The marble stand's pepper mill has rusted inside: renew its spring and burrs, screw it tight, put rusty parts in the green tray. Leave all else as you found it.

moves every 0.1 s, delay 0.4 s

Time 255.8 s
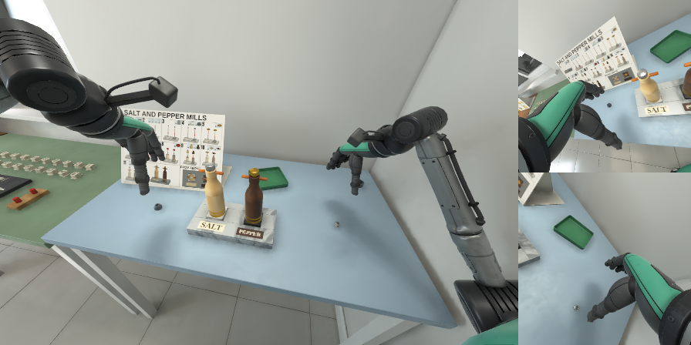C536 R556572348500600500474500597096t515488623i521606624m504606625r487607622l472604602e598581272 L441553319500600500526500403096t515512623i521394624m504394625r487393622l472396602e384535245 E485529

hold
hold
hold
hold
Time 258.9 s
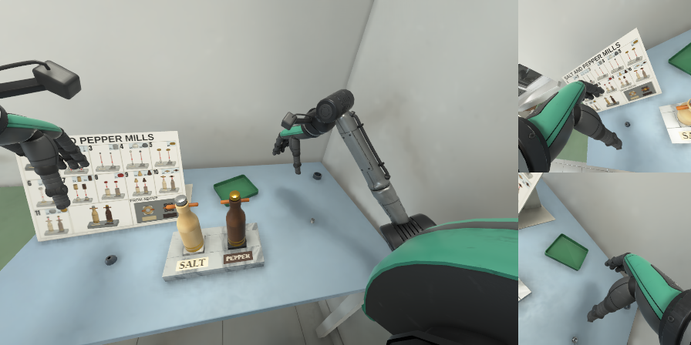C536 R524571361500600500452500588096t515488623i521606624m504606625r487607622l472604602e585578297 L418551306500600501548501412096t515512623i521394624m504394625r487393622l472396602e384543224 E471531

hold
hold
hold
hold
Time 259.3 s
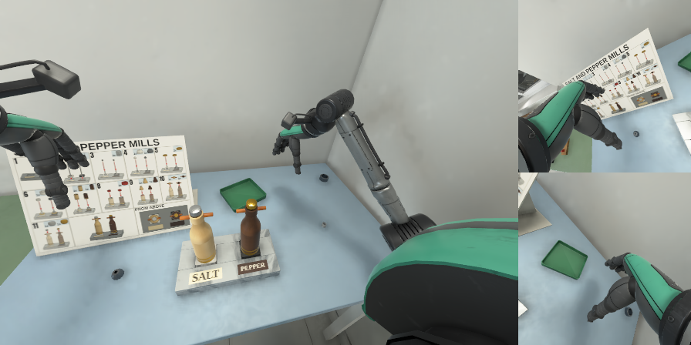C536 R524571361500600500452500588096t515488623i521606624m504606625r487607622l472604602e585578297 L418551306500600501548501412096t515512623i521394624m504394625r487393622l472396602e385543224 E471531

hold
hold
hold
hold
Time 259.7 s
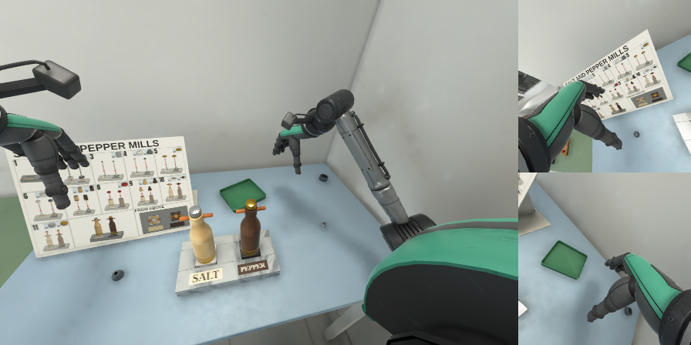C536 R524571361499600500452499588096t515488623i521606624m504606625r487607622l472604602e584578297 L418551306500600501548501412096t515512623i521394624m504394625r487393622l472396602e383543224 E471531

Ri499500500m500496500
Ri497500500m500476497r500484501l500495502
Ri496500500m501450480r500456492l502471507
Ri496500500m502446456r502439465l506443491
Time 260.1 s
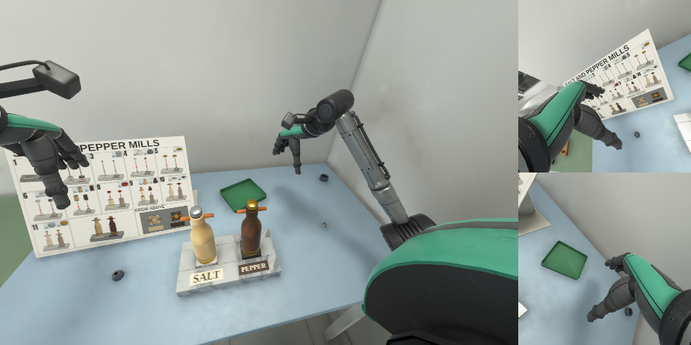C536 R524571361500600500452500588096t515488623i521606624m504606625r487607622l472604602e584578297 L418551306500600501548501412096t515512623i521394624m504394625r487393622l472396602e384543224 E471531

Ri497500500m502468458r503455448l507443463
Rm501489476l504470455
Rm500498493l500494469
Rm500499495l500500491
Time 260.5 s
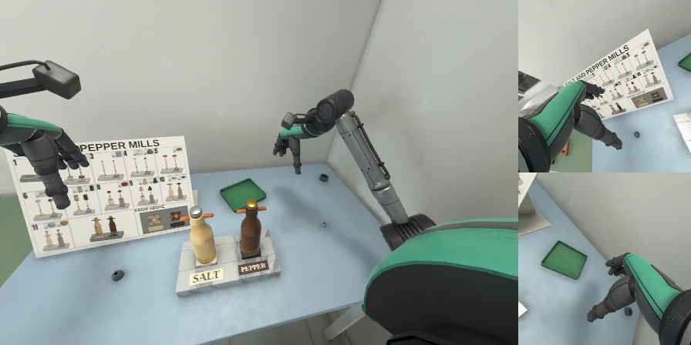C536 R524571361500600500452500588088t515488623i518605624m504577620r487585622l472593607e584578297 L418551306500600501548501412096t515512623i521394624m504394625r487393622l472396602e384543224 E471531

R500500500t500501501i500498501r500500496l501500496
R502504505500503501500t500507501i500493501
R504509512501507502500t500512501i500488501
R508517522501513503500t500514501i500487500
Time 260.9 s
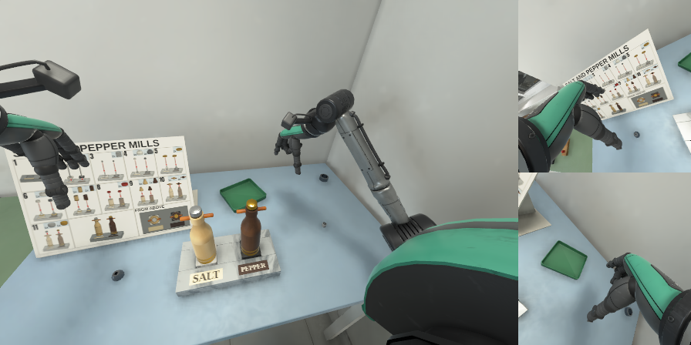C536 R524571361500600500452500588071t515488623i515604624m506544579r490540570l478539564e584578297 L418551306500600501548501412096t515512623i521394624m504394625r487393622l472396602e384543224 E471531

R513524531501518505500i500489500
R519529537502523506500i500495500
R525530540503527507500t500503498i500497500
R530529541503530508500t500501500i500495500
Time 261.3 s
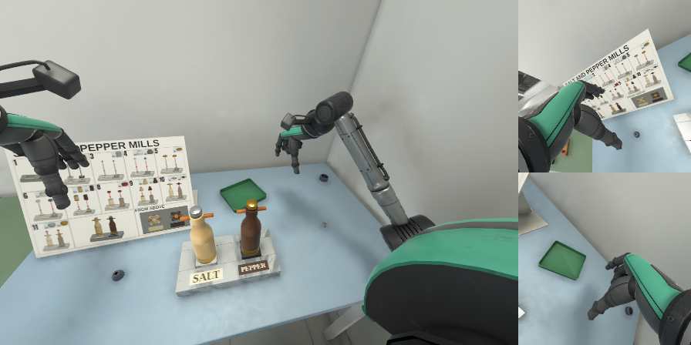C536 R524573363498600501456499590061t515493624i515596626m506543575r490540567l479539560e584578296 L418551306500600501548501412096t515512623i521394624m504394625r487393622l472396602e384543224 E471531

R535528539503531508500t501517500i501481498m500500497r500501498l500501498
R540525536503531508500t500502500i499500500m500500499r500500499l500500499
R545521534503531508500t499499500i499507500m500500501
R549517530503531508500r500500501l500500501
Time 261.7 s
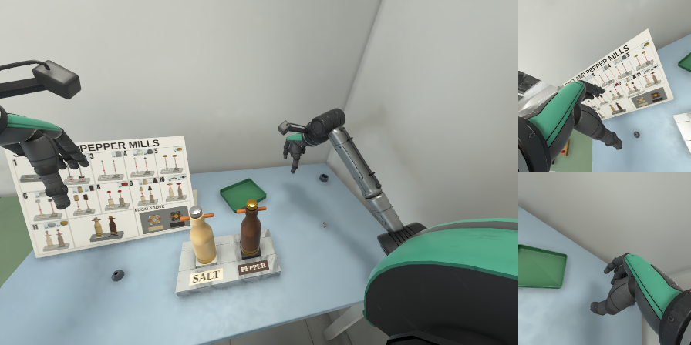C536 R531583377491600504485495599045t515504624i515586625m506543575r490540567l479539560e583582294 L418551306500600501548501412096t515512623i521394624m504394625r487393622l472396602e384543224 E471531

R552514527503531507500t500498500m500500501
R554510523503530507500
R556507520503529507500
R556505516503527507500
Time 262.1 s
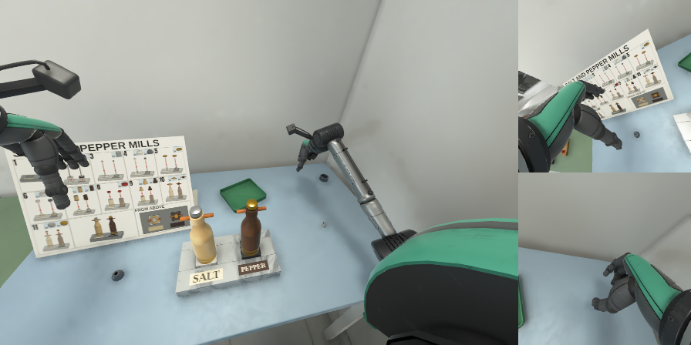C536 R546593392482598512527493596037t515510625i515581625m506543574r490540566l479539559e580586292 L418551306500600501548501412096t515512623i521394624m504394625r487393622l472396602e384543224 E471531

R555504513502526506500e502492508
R545512510502521505500e502494505
R533522507502515503500
R518529504501508501500
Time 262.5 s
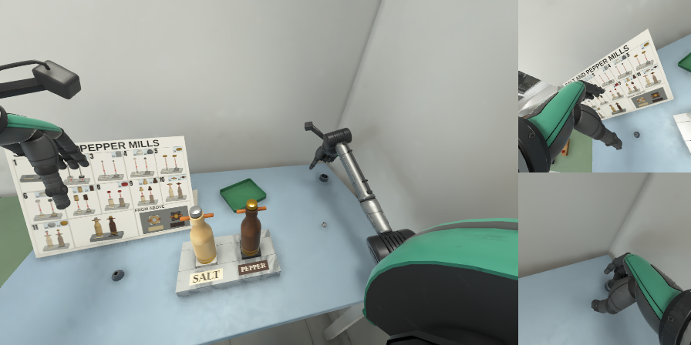C536 R567598403479595523564496577041t515508625i515585625m506543575r490540566l479539560e578586294 L418551306500600501548501412096t515512623i521394624m504394625r487393622l472396602e384543224 E471531

R508528501
R502518500500501500500
R500507499
hold
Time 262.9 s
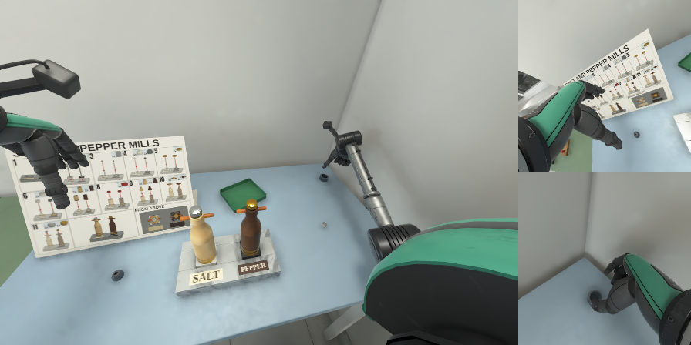C536 R585603407480593531583500555041t515508625i515585625m506543575r490540566l479539560e578584296 L418551306500600501548501412096t515512623i521394624m504394625r487393622l472396602e384543224 E471531

hold
R500500500
hold
hold
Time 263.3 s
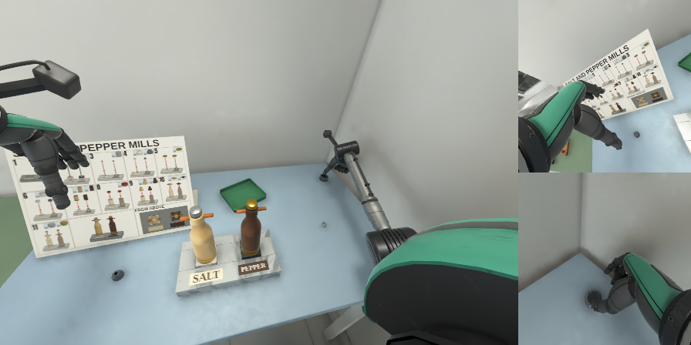C536 R587611408480593532585500552041t515508625i515585625m506543575r490540566l479539560e577585295 L418551306500600501548501412096t515512623i521394624m504394625r487393622l472396602e384543224 E471531

hold
Rt500501500i500498500
R498501499t500507500i501492500m500500498r500500499l500500499
R497502499t500502500i501498500m500500499l501500500
R496504498t500499500i500502500r499500500
R496504498m500500501l500500501
R495504498
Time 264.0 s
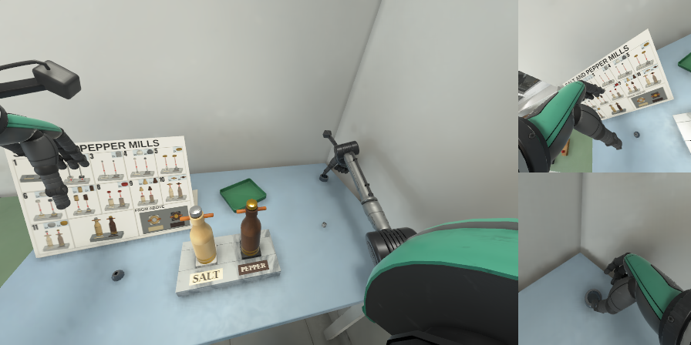C536 R587611408480593532585500552039t515509625i515584625m506543575r490540566l479539560e577585295 L418551306500600501548501412096t515512623i521394624m504394625r487393622l472396602e384543224 E471531

R496503499
R496503499r501500500
R496503498501500500500
R496503498
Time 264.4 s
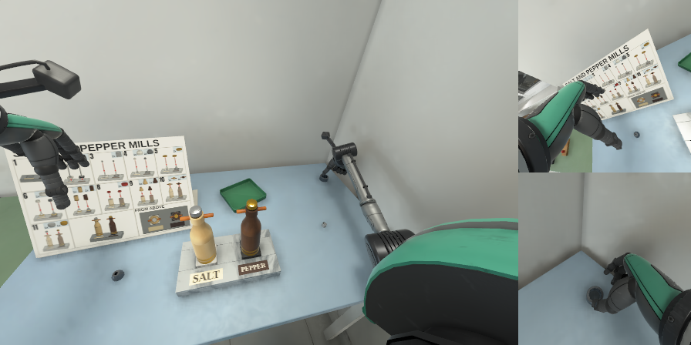C536 R585613407480593532585500552039t515510625i515583625m506543574r490540566l479539560e577586294 L418551306500600501548501412096t515512623i521394624m504394625r487393622l472396602e384543224 E471531

R496503498
R496503499
R496504499
R498505499
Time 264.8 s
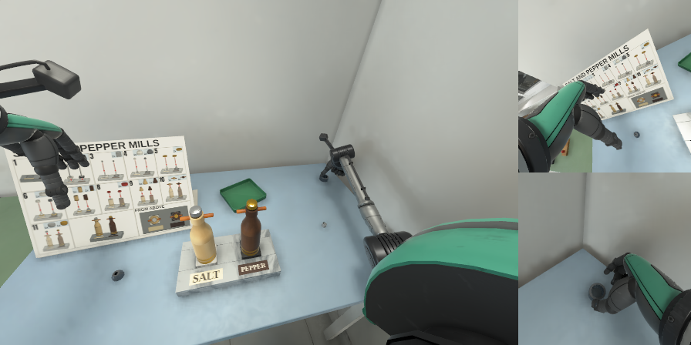C536 R584614407480593532585500552039t515509625i515584625m506543574r490540566l479539560e576587293 L418551306500600501548501412096t515512623i521394624m504394625r487393622l472396602e384543224 E471531

R500506499
R500506500
R500506500
R500505500
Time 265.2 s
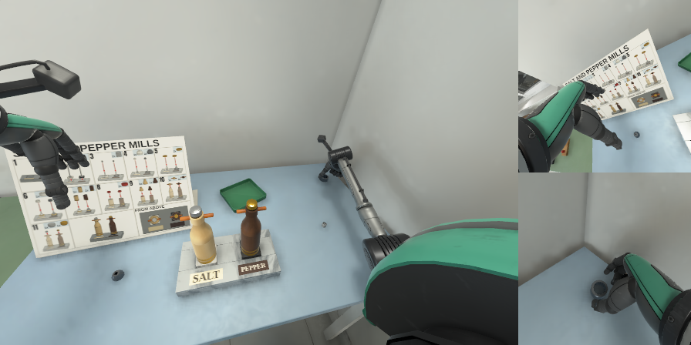C536 R582616406480593532585500552039t515509625i515584625m506543574r490540566l479539560e576588293 L418551306500600501548501412096t515512623i521394624m504394625r487393622l472396602e384543224 E471531

R500505500
R500505500
R500506500
R501506500
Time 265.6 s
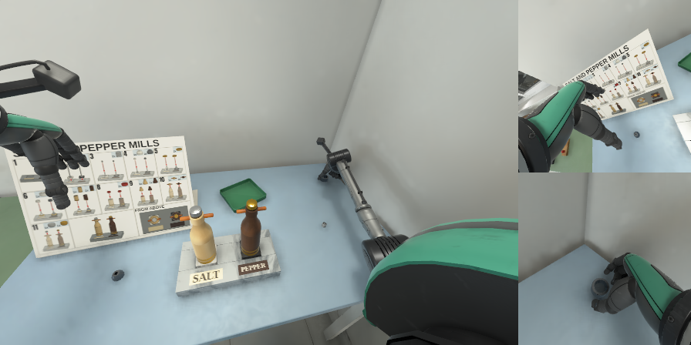C536 R582618406480593532585500552039t515509625i515584625m506543574r490540566l479539560e575588292 L418551306500600501548501412096t515512623i521394624m504394625r487393622l472396602e384543224 E471531

R500506500
R500506499
R500500500t500501500
hold
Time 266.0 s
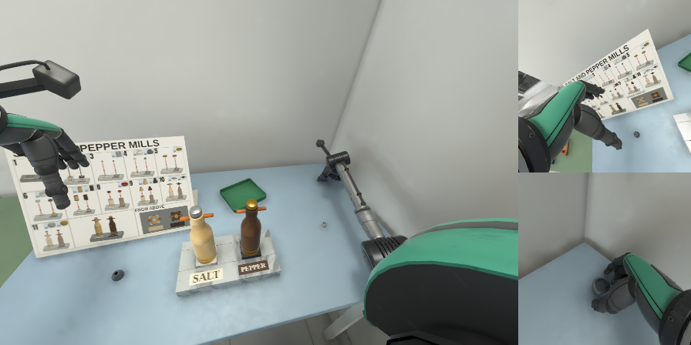C536 R582621406480593532585500552039t515509625i515584625m506543574r490540566l479539560e575589292 L418551306500600501548501412096t515512623i521394624m504394625r487393622l472396602e384543224 E471531

hold
hold
hold
hold
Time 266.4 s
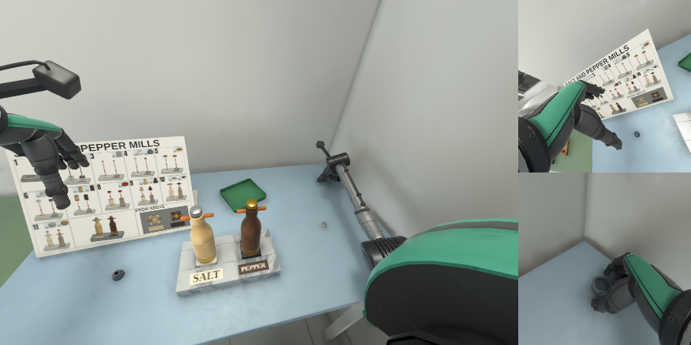C536 R582621406480592532585500552039t516510625i515584625m506543574r490540566l479539560e575589292 L418551306500600501548501412096t515512623i521394624m504394625r487393622l472396602e384543224 E471531

R499497499
R499495499t499500500
R500495500
hold
hold
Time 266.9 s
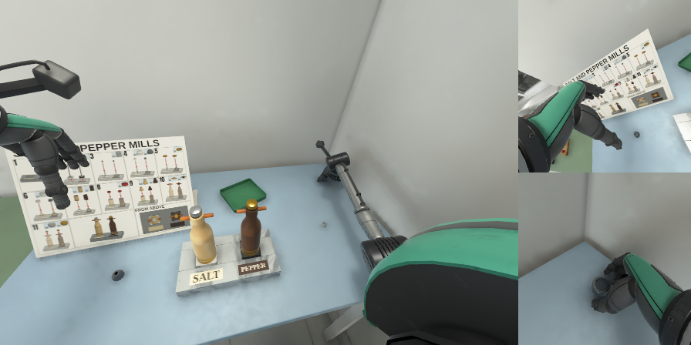C536 R582621406480593532585500552039t515510625i515584625m506543574r490540566l479539560e575589292 L418551306500600501548501412096t515512623i521394624m504394625r487393622l472396602e384543224 E471531

hold
Rt500504500i500495500
hold
Rt500504500i500495500
Rt500503500i500495500
Rt500503500i500495500
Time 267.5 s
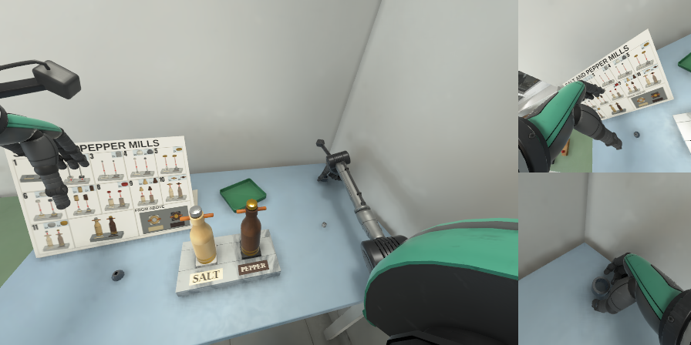C536 R582620406480593532585500552039t515510625i515584625m506543574r490540566l479539560e575589292 L418551306500600501548501412096t515512623i521394624m504394625r487393622l472396602e384543224 E471531

Rt500504500i500495500
Rt500504500i500495500
Rt501505500i500495500
Rt500505500i500495500
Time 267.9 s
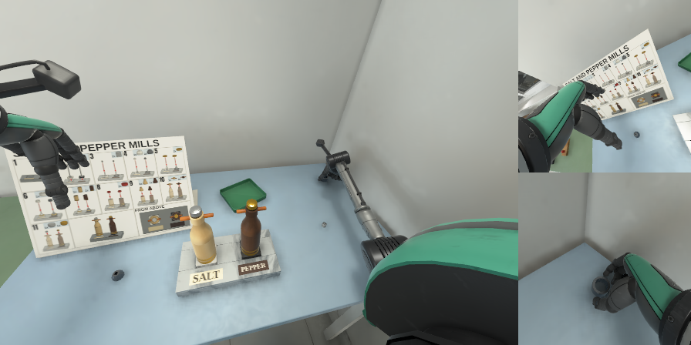C536 R582620406480593532585500552031t515514625i515577625m506543574r490540566l479539560e575589292 L418551306500600501548501412096t515512623i521394624m504394625r487393622l472396602e384543224 E471531

Rt500501500i499500500
Rt500504499i500495499r500500499l500500499
Rt501509498i501490498m500500497r500500497l500500497
Rt501513497i502486497l501500497
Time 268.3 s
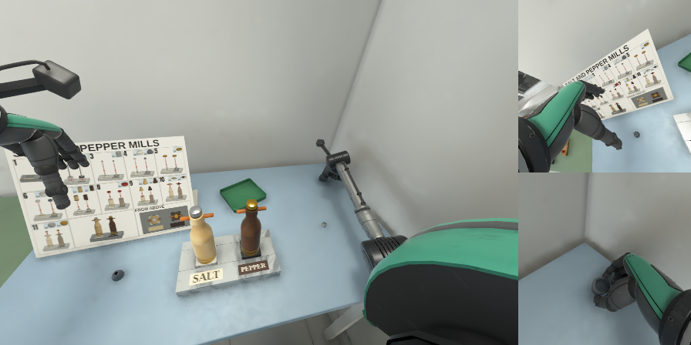C536 R582620406480593532585500552023t515519625i515572626m506543574r490540566l479539560e575589292 L418551306500600501548501412096t515512623i521394624m504394625r487393622l472396602e384543224 E471531

Rm500500497r500500497
Rt501514498i502486497m500500497r500500497l501501498
Rm500500497l500500498
Rm500500497r500500497l500500498
Rm500500497l500500498
Rm500500497r499500497l500501498
R500498500
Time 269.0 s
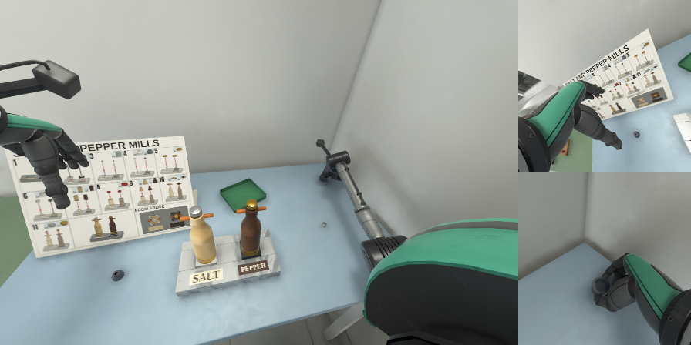C536 R582620406480593532585500552021t515521624i515570625m506543570r491540562l479540556e575589292 L418551306500600501548501412096t515512623i521394624m504394625r487393622l472396602e384543224 E471531

R500490500m500500497r500501498l500501498
R499479500
R493470501500497500500
R486469502500492500500m500502499r499501499l500501499
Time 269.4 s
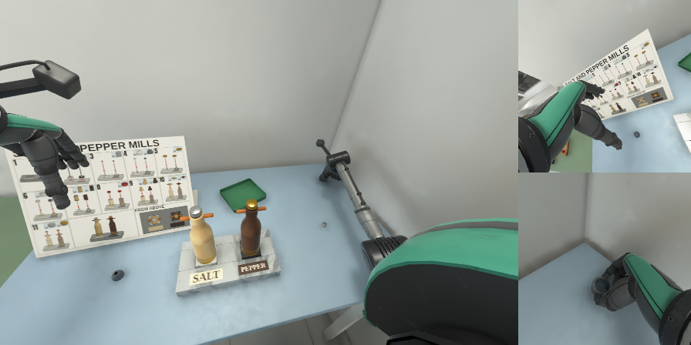C536 R582620406480593532585500552021t515521625i515570625m506544566r490540559l479540554e575589292 L418551306500600501548501412096t515512623i521394624m504394625r487393622l472396602e384543224 E471531

R474480504500484500500
R464495506500477500500
R457507506499472500500r500502499
R455511505499469500500
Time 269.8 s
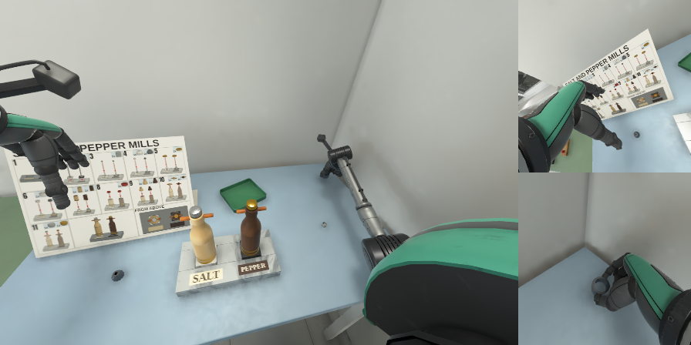C536 R581613406480593532585500553021t515521625i515570625m506544563r490541557l478541552e575588293 L418551306500600501548501412096t515512623i521394624m504394625r487393622l472396602e384543224 E471531

R456511502500468500500
R458510499501468501500
R462508495500468501500
R465507492500468501500
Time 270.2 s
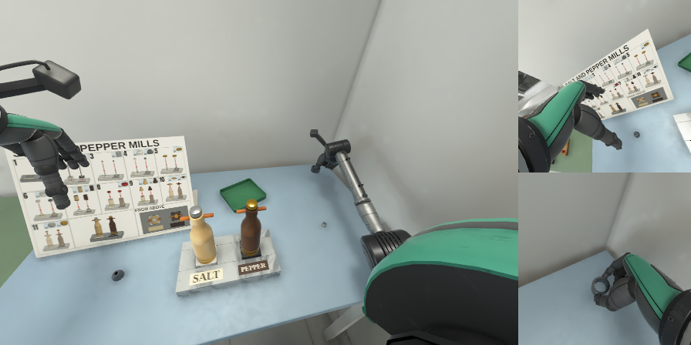C536 R568609408472593525566500575022t515521625i515570625m506546563r490542556l478542551e575587294 L418551306500600501548501412096t515512623i521394624m504394625r487393622l472396602e384543224 E471531

R468505489500468500500
R470505486500468500500
R474502482500467501500
R477501479499467501500
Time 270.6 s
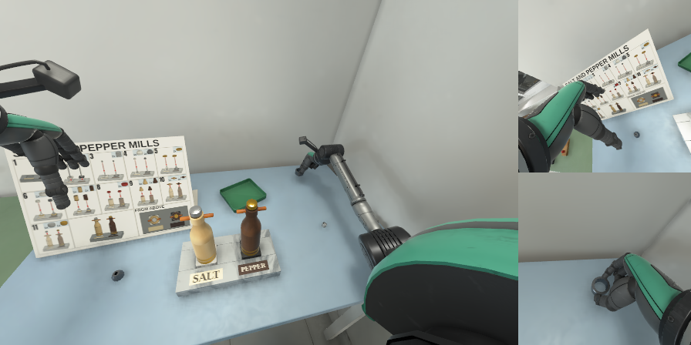C536 R550614407464593510527500596022t515521625i515570625m506546563r490543556l478542551e574586296 L418551306500600501548501412096t515512623i521394624m504394625r487393622l472396602e384543224 E471531

R480499475499468501500
R482498472500468500500
R485496469500468500500
R488494466499467500500
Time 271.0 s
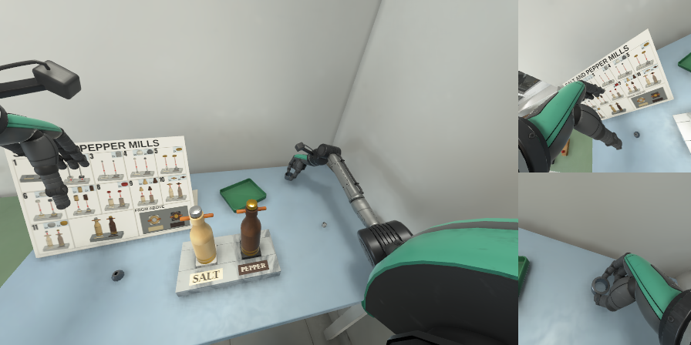C536 R538616401464593494483500598022t515521625i515570625m506546563r490543556l478542551e574584298 L418551306500600501548501412096t515512623i521394624m504394625r487393622l472396602e384543224 E471531

R491492463499467501500
R493491460499468501500
R496490456499468500500
R498489453498467500500
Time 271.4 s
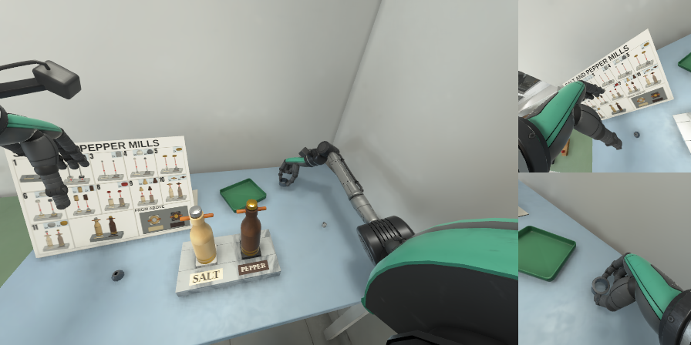C536 R531615390470593479442500581022t515520625i515570625m506546563r490543556l478542551e574582299 L418551306500600501548501412096t515512623i521394624m504394625r487393622l472396602e384543224 E471531

R501488451498467500500
R502487450499468500500e514498494
R502488449499469500500e524491493
R502492451498471500500e529484494
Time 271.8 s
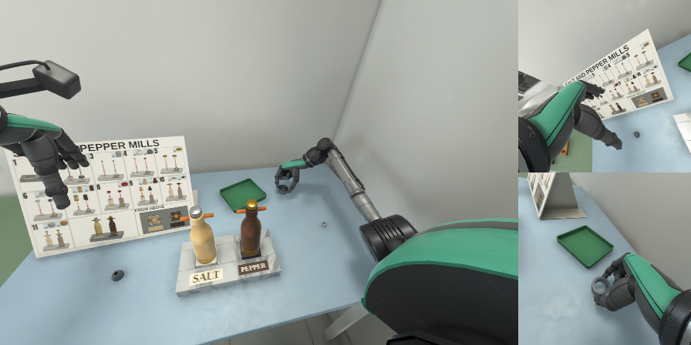C536 R528612374482593468412500548022t515521625i515570625m506546563r490543556l478542551e575582299 L418551306500600501548501412096t515512623i521394624m504394625r487393622l472396602e384543224 E471531

R503504459498476500500e524486494
R502516471498483500500e517491494
R501524484498491500500e510494496
R501524493e505498497
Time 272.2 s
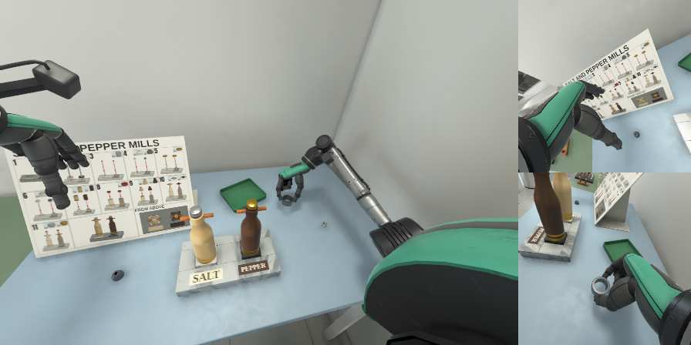C536 R529607354498593464400500506022t515521625i515570625m506546563r490543556l478542551e582581296 L418551306500600501548501412096t515512623i521394624m504394625r487393622l472396602e384543224 E471531

R501516498
R500507499500500500500
R500500500
hold
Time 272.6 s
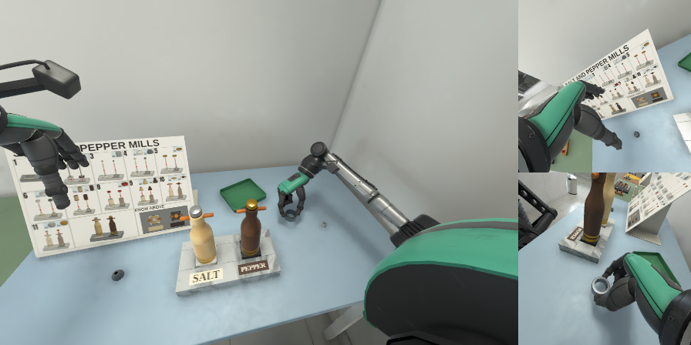C536 R531612342508593463402500481022t515521625i515570625m506546563r490543556l478542551e589576294 L418551306500600501548501412096t515512623i521394624m504394625r487393622l472396602e384543224 E471531

hold
hold
hold
R500501500
